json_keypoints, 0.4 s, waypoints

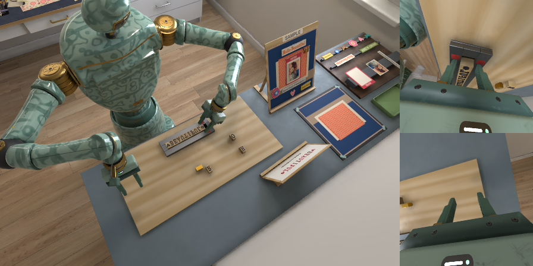R 588 -239 133, 44 -6 -90, -14 -99 0, 50. L 505 161 40, -6 -48 -87, 99 -12 0, 44. Base. Camera 870 -184 913, -35 31 -88, 62 79 3
{"right": {"points": [535.0, -232.1, 240.5, 592.9, -204.5, 133.2, 583.0, -273.7, 132.9]}, "left": {"points": [512.1, 219.3, 145.2, 537.1, 157.7, 40.3, 473.8, 165.0, 40.3]}, "base": [0.0, 0.0, 0.000]}

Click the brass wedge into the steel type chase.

{"right": {"points": [535.0, -232.2, 240.5, 592.9, -204.7, 133.2, 583.1, -273.8, 132.9]}, "left": {"points": [511.6, 218.0, 173.3, 541.3, 156.9, 68.4, 471.8, 162.8, 68.5]}, "base": [0.1, 0.0, 0.000]}
